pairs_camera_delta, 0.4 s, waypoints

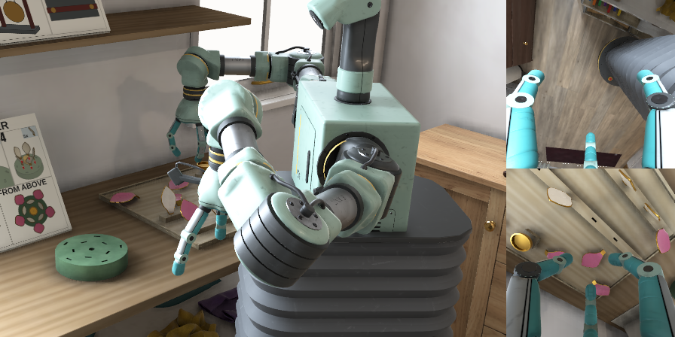R -161 -43 2115, -6 94 35, -55 26 -79, 61, tips 0 -39 146, 33 20 147, -33 20 147. L -46 136 1258, -6 93 35, -10 -36 93, 142, tips 0 82 147, 71 -41 147, -71 -41 147. Base. Camera 862, 6 -93 -35

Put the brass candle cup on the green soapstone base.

R: position x=+28 y=-1 z=+175 rotation rx=-0.8 ry=+13.2 rz=+5.1 grip=+1 index index_x=+0 index_y=+0 index_z=+0 middle middle_x=+0 middle_y=+0 middle_z=+0 | L: position x=+0 y=+0 z=+0 rotation rx=+0.0 ry=+0.0 rz=+0.1 | base forward=+0 left=+0 turn_left=+0.0
